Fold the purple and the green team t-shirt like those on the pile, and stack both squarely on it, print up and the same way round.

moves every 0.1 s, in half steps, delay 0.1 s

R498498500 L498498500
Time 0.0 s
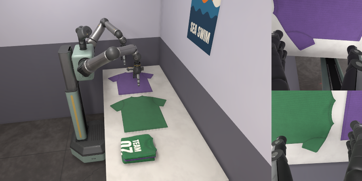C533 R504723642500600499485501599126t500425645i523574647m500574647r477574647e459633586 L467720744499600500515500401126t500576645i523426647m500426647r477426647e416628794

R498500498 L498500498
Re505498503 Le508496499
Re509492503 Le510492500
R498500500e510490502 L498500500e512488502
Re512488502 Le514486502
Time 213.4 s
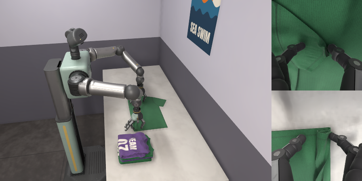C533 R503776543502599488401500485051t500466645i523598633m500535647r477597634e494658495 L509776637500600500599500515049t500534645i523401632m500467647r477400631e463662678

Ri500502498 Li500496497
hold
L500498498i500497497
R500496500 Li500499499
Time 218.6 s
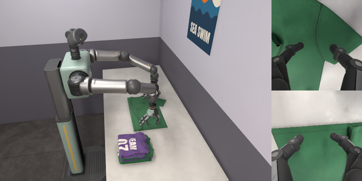C533 R533769548502599488401500485056t500463645i523602629m500536647r477602629e495656507 L542769642500600500599500515054t500537645i523397629m500465647r477398629e474665651

hold
hold
hold
B503500500
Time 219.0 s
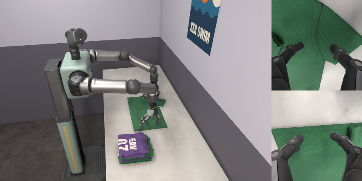C533 R533769547502599488401500485056t500463645i523602629m500536647r477602629e495656507 L542769642500600500599500515054t500537645i523397629m500465647r477398629e474665652

L496498501 B511500500
B523500500
B533500500
B537500500
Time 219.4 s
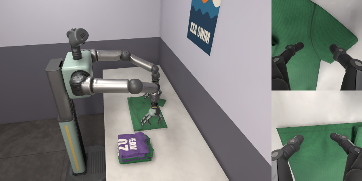C533 R539769548502599488401500485056t500463645i523602629m500536647r477602629e500656508 L547768643500600500599500515054t500537645i523397629m500465647r477398629e479665652

B537500500
B532500501
B523500501
B511500500
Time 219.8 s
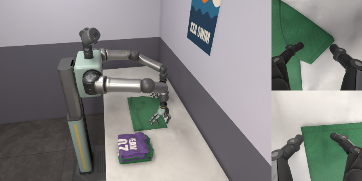C533 R556770551501599488401500485056t500463645i523602629m500536647r477602629e516656510 L564770646499600500599501515054t500537645i523397629m500465647r477398629e494665655

hold
hold
hold
hold
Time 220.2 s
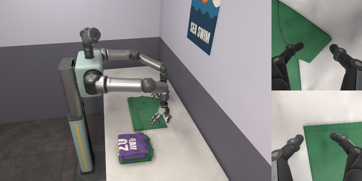C533 R556769551502599488401500485056t500463645i523602629m500536647r477602629e518655510 L564769646500600500599500515054t500537645i523397629m500465647r477398629e497664656

hold
hold
hold
hold
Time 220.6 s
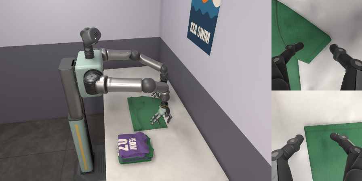C533 R556770551502599488401500485056t500463645i523602629m500536647r477602629e518656510 L565770646500600500599500515054t500537645i523397629m500465647r477398629e497665655

hold
R498500500t500501500m500499500 L496500501t500499500m500501500
R500504500502500500500t500504500m500496500 L498502500t500496500m500504500
R498506500t500505500m500495500 L498506498t500495500m500505500
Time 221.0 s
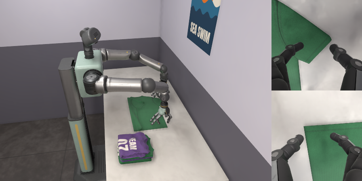C533 R556770551502599488401500485055t500463645i523602629m500536647r477602629e518656510 L565770646500600500599500515054t500537645i523397629m500465647r477398629e497665655

R498508498502500500500t500505500m500495500 L498508498t500495500m500505500
R498508498504500499500t500505500m500495500 L496508501t500495500m500505500
R500508498t500506500m500495500 L496508503t500498500m500502500
R500510500502500502500t500504499i500499501m500494499r500499501 L498510500t500495499i500503502m500508499r500502502
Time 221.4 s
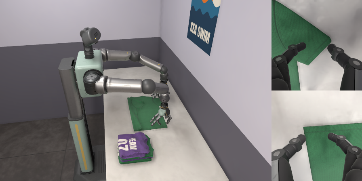C533 R556772551502600490401500485045t500468645i523602629m500530647r477602629e518657509 L565772646500600500599500515043t500532645i523397629m500471647r477398629e497667654

R500510500504500501500t500502500i500501500m500499500r500501500 L498510500t500497500i500501500m500503500r500499500
R500510500t500502499m500497499 L496508503t500496499i500501500m500505499r500501500
R498510500502500500500t500501500m500500501 L496508501t500499500i500498498m500499500r500499499
R498508500502502500500m500499500 L496508501i500499500
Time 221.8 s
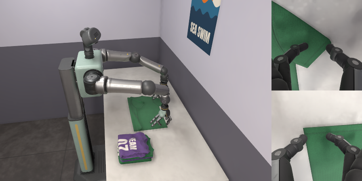C533 R557775551501600492401500485038t500471645i523603629m500526646r477603629e518659509 L566774646500600500599500515035t500528645i523399630m500475646r477399631e497669652

R498508500504502499500 L498508500r500496496
R500506498 L498506500500500498500i500499500r500497497
R498504498
L494500503r500497497
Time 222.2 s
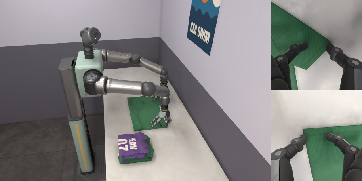C533 R557776551501600494401500485037t500472645i523603629m500526647r477603629e518660508 L566776646500600500599500515037t500528645i523397629m500474646r477399631e497671650

hold
R498498500
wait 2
R498500498 L494500499
R498502498 L494502499
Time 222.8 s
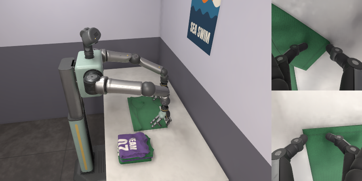C533 R557777551501600494401500485037t500472645i523603629m500526647r477603629e518661508 L566776646500600500599500515037t500528645i523398630m500474646r477399631e497671650

R498504498 L494504501
R498504500 L494502501
R498504500 L494502499
R498502500 L494502499
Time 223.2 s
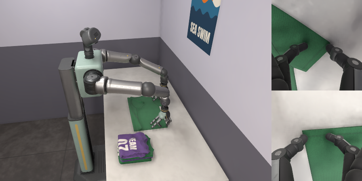C533 R557778551501600494401500485037t500472645i523603629m500526647r477603629e518662508 L566778646500600500599500515037t500528645i523398630m500474646r477399631e497672650

R498504500m500501500 L494504501
R498504500 L496502501
L496502499
L496504499
